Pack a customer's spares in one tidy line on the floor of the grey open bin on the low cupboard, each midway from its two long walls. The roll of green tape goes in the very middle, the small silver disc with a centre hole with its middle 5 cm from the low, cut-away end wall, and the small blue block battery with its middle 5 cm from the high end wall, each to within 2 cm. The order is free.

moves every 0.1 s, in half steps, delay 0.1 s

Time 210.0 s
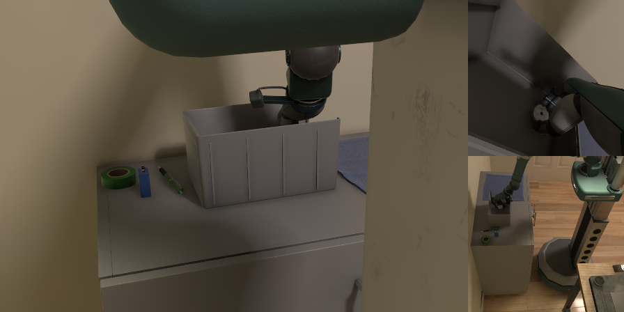C521 R524588470501600496493505600030t515523624i522569625m505567625e531451416

hold
hold
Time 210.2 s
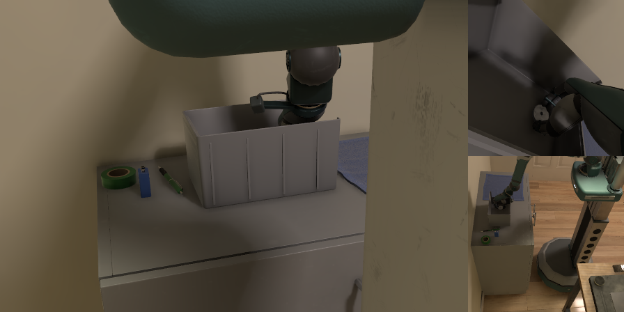C521 R525589470502600496493504600030t515523624i521569625m504567625e531452416

Rt500504499i500497499m500499499
R500498500t499500500i501500500m500500499
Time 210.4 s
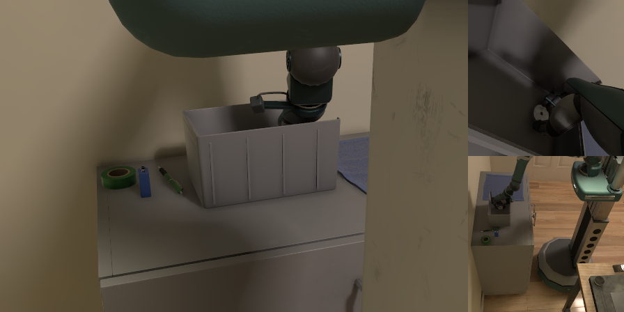C521 R525589470502600496493504600030t515523624i521569625m504567625e531452416

Rt500498500i500502500m500502500
R500492500t500496500i500504500m500504500
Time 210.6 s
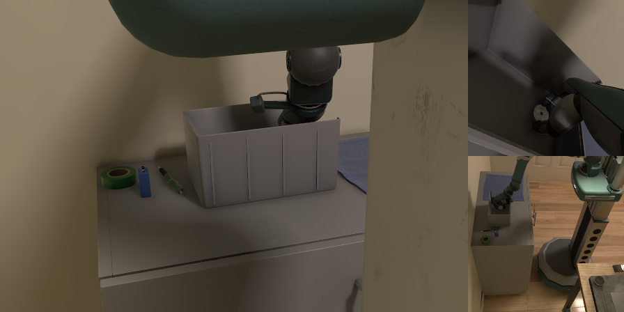C521 R525589470502600496493504600031t515522624i521569625m504567625e531452416

R500468500t501493500i499508500m500509501
R500440500t500495500i500506500
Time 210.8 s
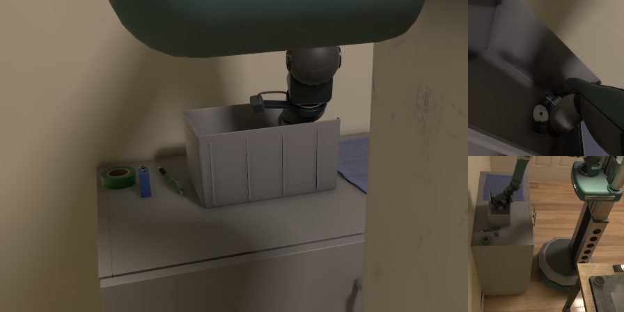C521 R525589470502600496493504600035t515521624i521571625m504569625e531451416

R500412498t500498500i500503500
R498396498
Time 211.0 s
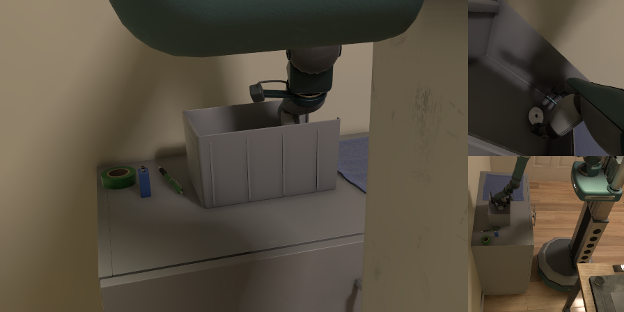C521 R525583470502600496493504600044t515517624i521576625m504575625e531446415

R485390501500498500500
R469398501500496502500
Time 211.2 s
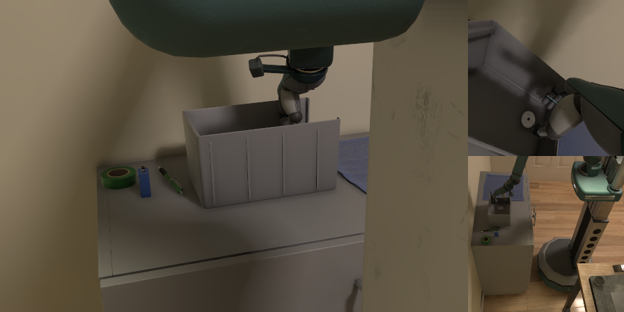C521 R525572470501600496493504600046t515516624i521577625m504577626e531436413

R440416503500492502500
R415436504499488504500
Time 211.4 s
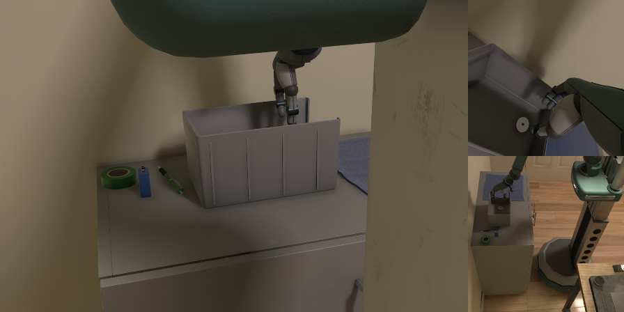C521 R522562470501600497491503600045t515516624i521577625m504577626e530427410

R399462504497486503500
R390480504497486503500
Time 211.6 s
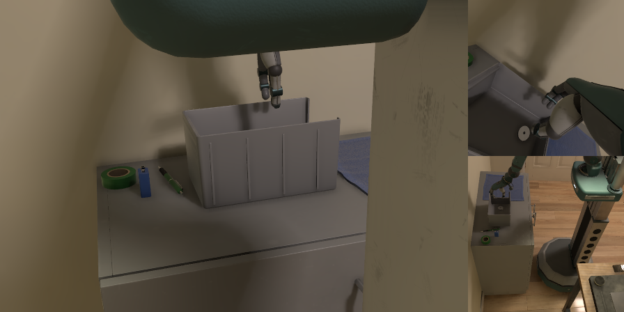C521 R514555470500600497487503599045t515516624i521577625m504577626e526421407

R384490505499486506500
R383494503499486506500
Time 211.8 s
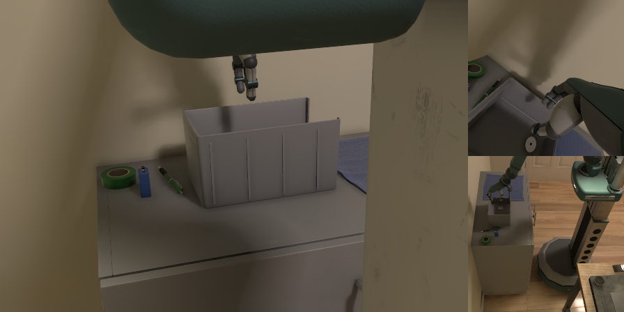C521 R503552471499600495482504598045t515516624i521577625m504577626e521420406

R385496503499486506500
R385502503499488506500
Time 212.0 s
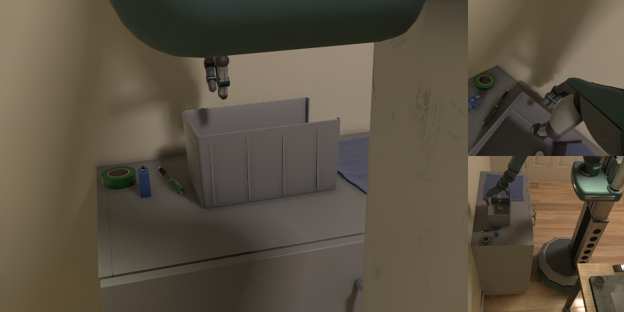C521 R491551471498600495477504597045t515516624i521577625m504577626e515421405

R387514503499488506500
R390530504499488506500
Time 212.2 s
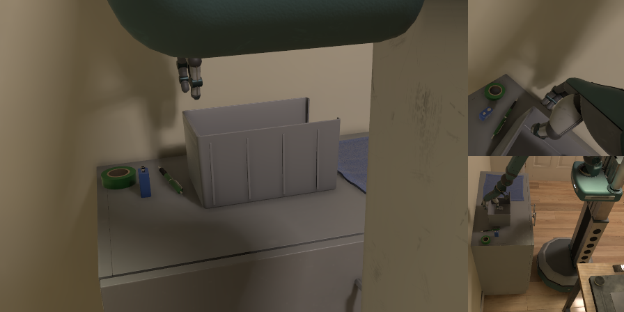C521 R480552472496600494473505596045t515516624i521577625m504577626e509423404

R401550503499490504500
R409568502499492504500
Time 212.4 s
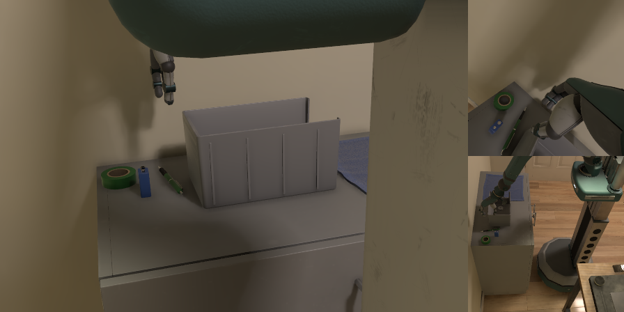C521 R468554472495600493469505595045t515516624i521577625m504577626e504428404

R420580503499494504500
R430586501499494504500
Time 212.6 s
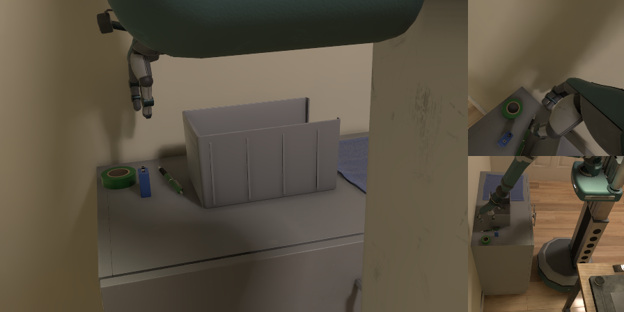C521 R459561473494600492465505594045t515517624i521577625m504577626e499436404

R447574500
R461556500502498502500
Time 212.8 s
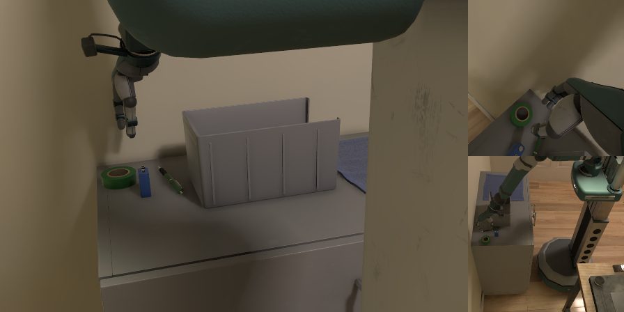C521 R451569473493599491463506593045t515517624i521577625m504577626e495446405

R479528502
R494510501
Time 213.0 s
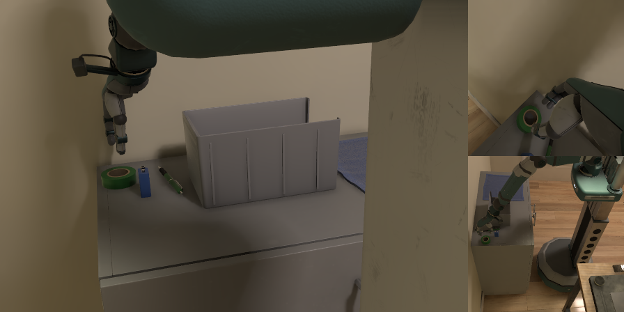C521 R447576473493599491462505592045t515517624i521577625m504577626e493453404

R500502500
R502502498500500500500
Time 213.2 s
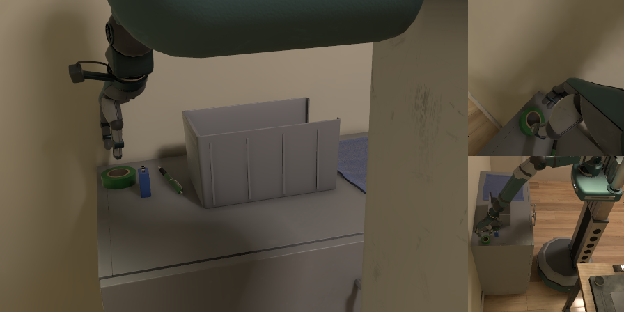C521 R446577473492599492462505592045t515517624i521577625m504577626e493455404

R500500498t500495500i500505500m500505500
Rt500483500i500517500m500517500
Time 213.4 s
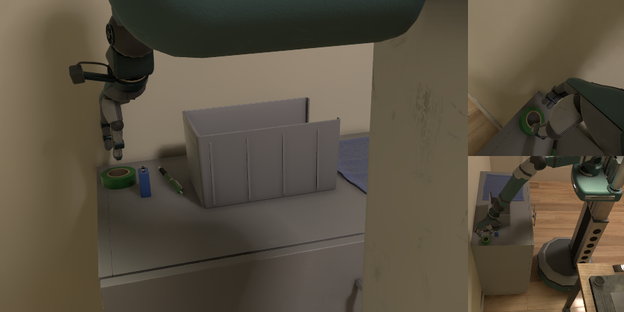C521 R446577473492599492462505592045t515517624i521577625m504577626e493455404

hold
hold
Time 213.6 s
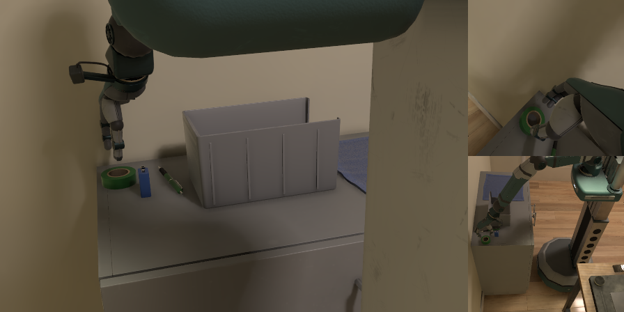C521 R446577473492599492462505592059t515510625i521584626m504584626e493455404

hold
Ri500501500
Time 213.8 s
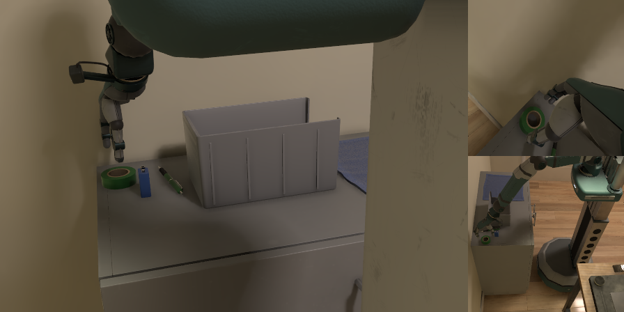C521 R446577473492599492462505592077t515501625i521593626m504593626e493455404

R500504500
R500520502
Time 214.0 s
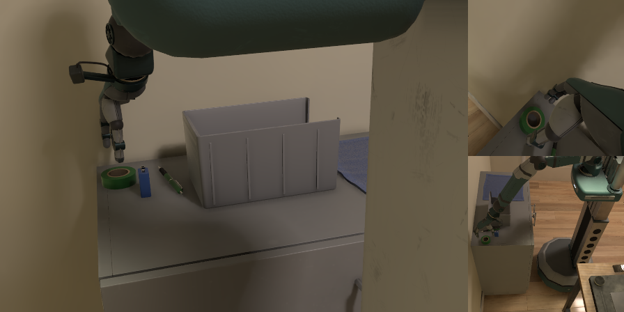C521 R446577473492599492462505592079t515500624i521594626m504594626e493455404

R500538502
R502546502
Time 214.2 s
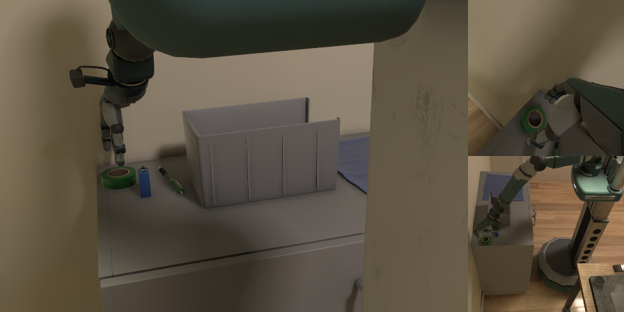C521 R446580473492599491462505592080t515499624i521594626m504594626e493457404

R502544500
R500536500
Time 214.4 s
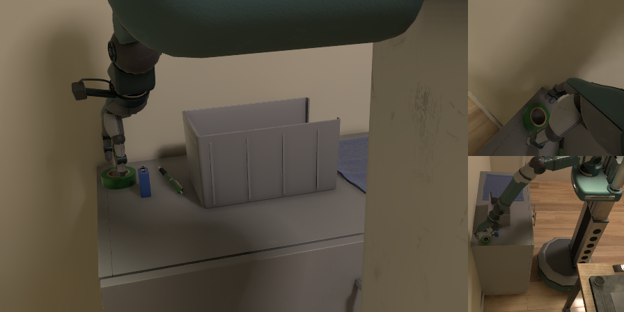C521 R446585473493599491462505592080t515499624i521594626m504594626e493462404

R500528500
R500518500
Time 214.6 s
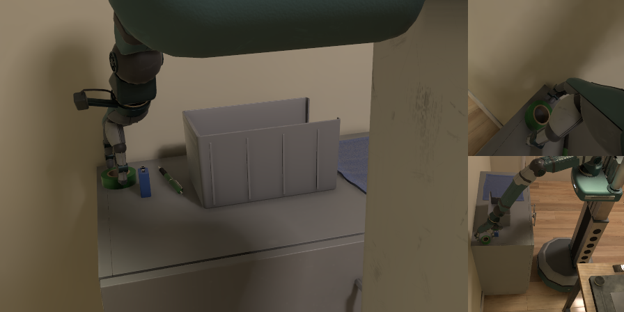C521 R446588473493599491462505592080t515499624i521594626m504594626e493466404

hold
hold
